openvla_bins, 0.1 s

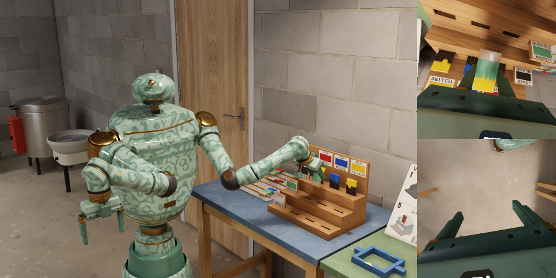R -331 300 1367, 3 96 29, 80 -19 57, 110. L 462 153 1833, 54 58 61, -62 -22 75, 44. Base. Camera 1663, -3 -96 -29

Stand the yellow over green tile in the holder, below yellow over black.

128 128 128 128 128 128 255 137 137 115 137 132 118 81 128 128 128
